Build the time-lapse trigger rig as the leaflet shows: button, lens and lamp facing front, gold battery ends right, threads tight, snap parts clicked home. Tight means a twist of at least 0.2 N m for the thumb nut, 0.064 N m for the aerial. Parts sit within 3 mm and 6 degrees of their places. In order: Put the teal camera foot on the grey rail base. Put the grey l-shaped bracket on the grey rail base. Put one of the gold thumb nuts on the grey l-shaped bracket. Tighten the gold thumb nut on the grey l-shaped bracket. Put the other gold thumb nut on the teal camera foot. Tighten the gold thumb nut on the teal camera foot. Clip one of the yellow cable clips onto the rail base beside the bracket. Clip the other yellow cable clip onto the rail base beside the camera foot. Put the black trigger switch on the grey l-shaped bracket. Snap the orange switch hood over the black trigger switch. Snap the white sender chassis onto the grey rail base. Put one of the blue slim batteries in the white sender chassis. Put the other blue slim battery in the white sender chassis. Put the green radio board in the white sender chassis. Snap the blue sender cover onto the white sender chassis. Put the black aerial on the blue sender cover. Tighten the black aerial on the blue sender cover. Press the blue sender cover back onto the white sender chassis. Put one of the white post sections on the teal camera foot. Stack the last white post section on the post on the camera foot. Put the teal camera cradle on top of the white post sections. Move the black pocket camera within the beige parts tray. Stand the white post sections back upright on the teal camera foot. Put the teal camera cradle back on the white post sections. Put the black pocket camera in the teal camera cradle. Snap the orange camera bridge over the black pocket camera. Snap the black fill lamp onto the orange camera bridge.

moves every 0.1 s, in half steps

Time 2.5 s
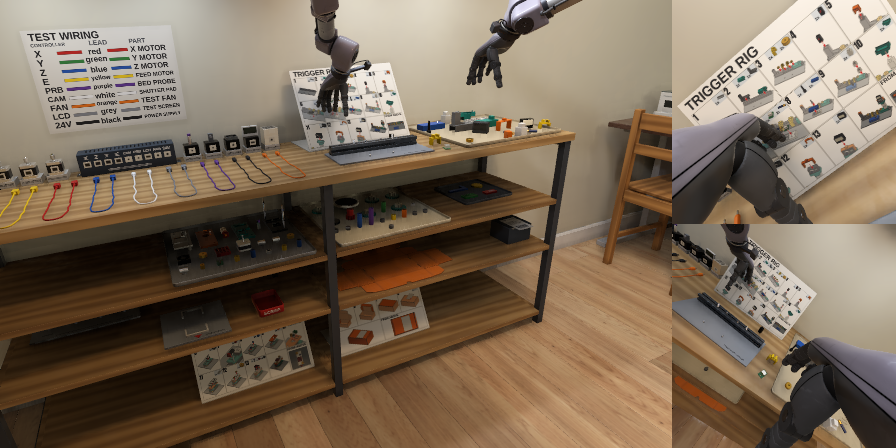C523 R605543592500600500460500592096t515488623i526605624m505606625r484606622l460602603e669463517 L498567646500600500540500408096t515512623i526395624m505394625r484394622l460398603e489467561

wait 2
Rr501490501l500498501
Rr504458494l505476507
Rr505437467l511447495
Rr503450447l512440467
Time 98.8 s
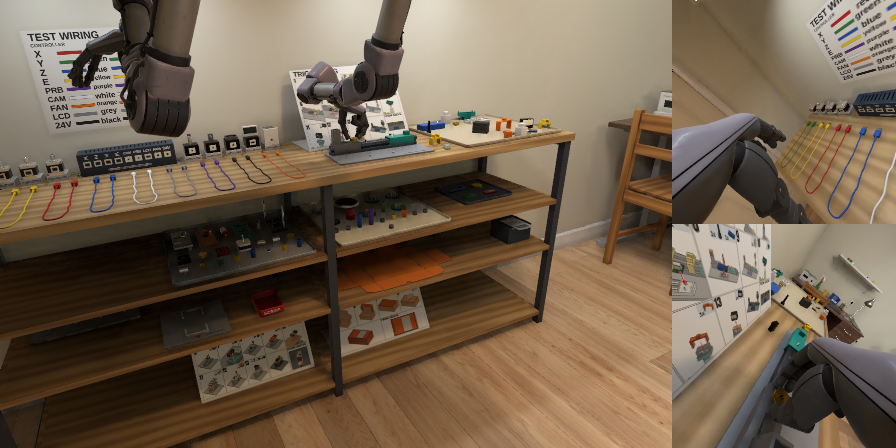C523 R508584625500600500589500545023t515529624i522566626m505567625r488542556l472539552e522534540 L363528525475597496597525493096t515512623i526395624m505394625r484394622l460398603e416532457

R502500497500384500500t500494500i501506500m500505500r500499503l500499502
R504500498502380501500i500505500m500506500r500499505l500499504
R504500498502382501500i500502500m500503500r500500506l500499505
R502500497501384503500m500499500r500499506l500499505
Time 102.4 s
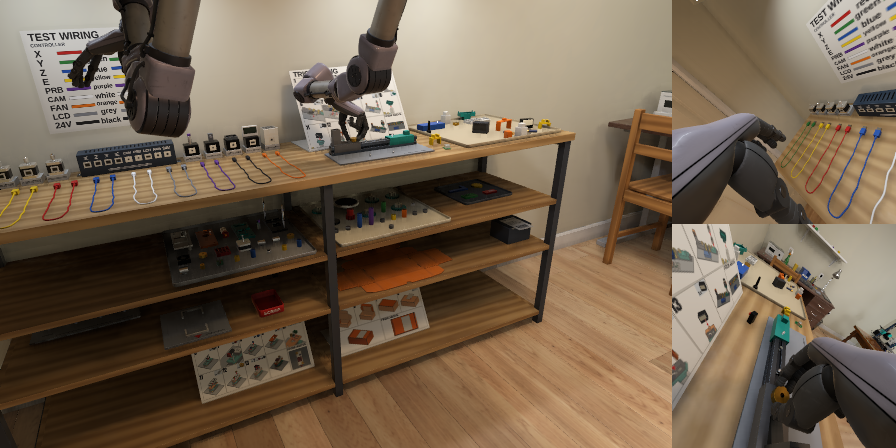C523 R509585625500600500600500506019t514530624i522564625m505564625r488543555l472539551e517530549 L363528524475597496597525493096t515512623i526395624m505394625r484394622l460398603e416532457

R500498500500494500500t503507498i500496499m500497499l500501500
R500498500500484500500t501502500i500499500m500499500l500501500
R500496500500466500500t500499500i500501500m500501500l500499500
R499492502500446500500l500499500
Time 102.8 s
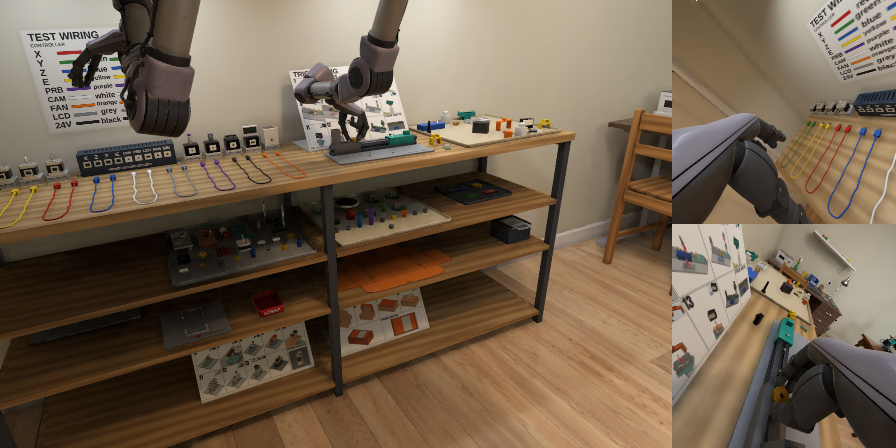C523 R509585624500600500598500519021t514529624i522565626m505565625r488543555l472540551e518531546 L363528524475597496597525493096t515512623i526395624m505394625r484394622l460398603e416532457

R498494499500420500500t499499500i500501500m500501500
R499498497500398500500m500501500
R502502494500388500500t500497500i500503500m500503500
R501504498502386501500t500495500i500505500m500505500r500499503l500499503
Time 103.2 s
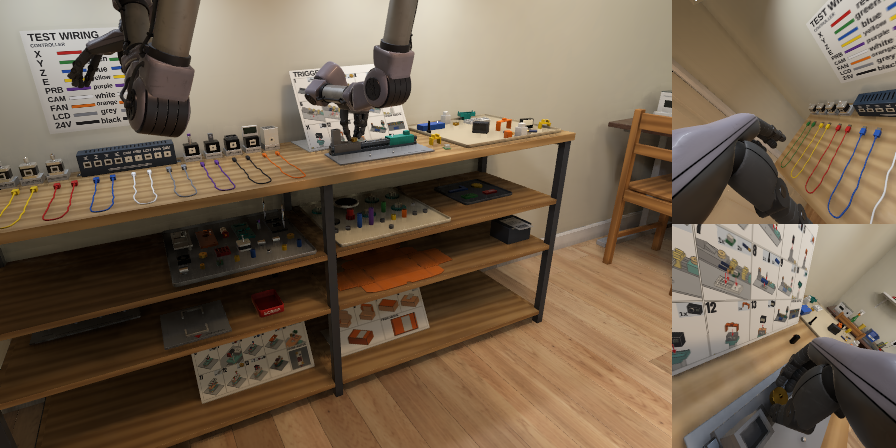C523 R508584624501600499564500577024t513528624i522566625m505567625r488543555l472539551e529537532 L363528524475597496597525493096t515512623i526395624m505394625r484394622l460398603e416532457

R501506498501388503500t501496500r500498506l500499504
R504506498502394501500t501497500m500502500r500498508l500499506
R503504499502434501500r500498506l500499505
R500502500501476503500r500499504l500499504
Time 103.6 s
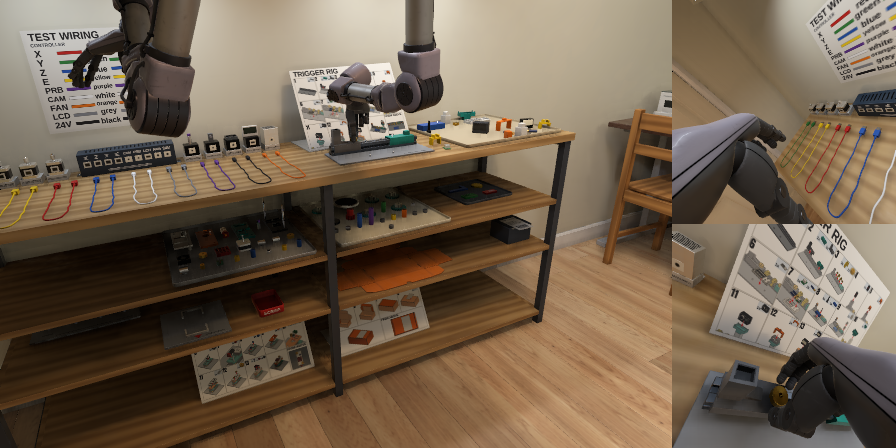C523 R509585624501600500500500600032t514524624i523570625m505571625r489540563l473538557e545538527 L363528524475597496597525493096t515512623i526395624m505394625r484394622l460398603e416532457

Rr500500502
Rr500500502
Rl500500501
hold
Rt500503500i500496500m500496500
